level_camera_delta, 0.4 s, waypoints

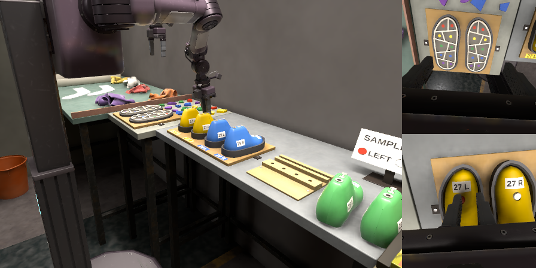R 26 343 1210, 14 98 10, 60 0 -80, 22. L -220 102 1427, 0 100 0, 59 0 -81, 110. Base. Camera 430, 0 35 94, 100 0 0

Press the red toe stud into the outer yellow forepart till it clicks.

R501519498503500497500 L500500500 B500500500
